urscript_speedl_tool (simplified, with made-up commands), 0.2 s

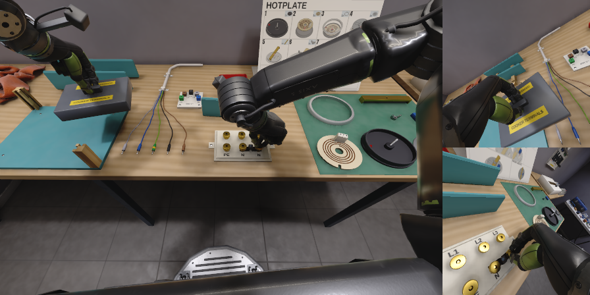R 113 401 326, 0 100 0, 88 0 48, 3, tips 14 37 124, 23 54 125, 6 57 125, -10 40 66, -21 39 60. L -338 274 406, 0 100 0, 26 0 -97, 9, tips 15 -35 124, 24 -59 125, 7 -59 125, -10 -43 56, -22 -41 51. Base. Head -5 53. Camera 1299, 0 80 61, 100 0 0

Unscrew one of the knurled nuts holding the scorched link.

right: speedl(in_tool([-0.005, 0.000, -0.001, -0.01, -0.01, -2.21]), a=5)
right: rq_move(238)
right: set_thumb([0.001, 0.001, 0.006])
right: set_index([0.000, 0.000, 0.000])
right: set_middle([0.000, 0.000, 0.000])
right: set_ring([0.000, 0.000, 0.000])
right: set_little([0.000, 0.000, 0.000])
left: speedl(in_tool([0.000, 0.000, 0.000, 0.00, 0.00, 0.00]), a=5)
left: rq_move(255)
left: set_thumb([0.000, 0.000, 0.000])
left: set_index([0.000, 0.000, 0.000])
left: set_middle([0.000, 0.000, 0.000])
left: set_ring([0.000, 0.000, 0.000])
left: set_little([0.000, 0.000, 0.000])
set_base([0.000, 0.000, 0.00])
set_head([0.00, 0.00])
